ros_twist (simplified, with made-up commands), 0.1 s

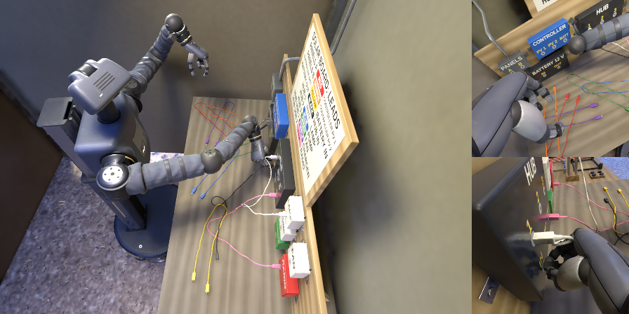R 680 -87 118, 63 -28 -73, -41 -91 0, 0, tips 9 45 121, 16 65 127, 7 45 62, -10 44 56, -22 42 51. L 384 285 364, -7 -25 -97, -96 27 0, 24, tips 15 -20 125, 16 -74 126, 6 -44 74, -10 -41 66, -21 -39 60. Base. Camera 371 -689 1116, 12 55 -83, 99 -15 5

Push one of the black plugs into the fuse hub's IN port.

right_twist: {linear: {x: -0.030, y: -0.002, z: 0.005}, angular: {x: 0.00, y: 0.00, z: 0.00}}
right_gripper: {position: 0.000}
right_thumb: {thumb_x: 0.000, thumb_y: 0.000, thumb_z: 0.000}
right_index: {index_x: 0.000, index_y: 0.000, index_z: 0.000}
right_middle: {middle_x: 0.000, middle_y: 0.000, middle_z: 0.000}
right_ring: {ring_x: 0.000, ring_y: 0.000, ring_z: 0.000}
right_little: {little_x: 0.000, little_y: 0.000, little_z: 0.000}
left_twist: {linear: {x: 0.000, y: 0.000, z: 0.000}, angular: {x: 0.00, y: 0.00, z: 0.00}}
left_gripper: {position: 0.024}
left_thumb: {thumb_x: 0.000, thumb_y: 0.000, thumb_z: 0.000}
left_index: {index_x: 0.000, index_y: 0.000, index_z: 0.000}
left_middle: {middle_x: 0.000, middle_y: 0.000, middle_z: 0.000}
left_ring: {ring_x: 0.000, ring_y: 0.000, ring_z: 0.000}
left_little: {little_x: 0.000, little_y: 0.000, little_z: 0.000}
cmd_vel: {linear: {x: 0.000, y: 0.000}, angular: {z: 0.00}}
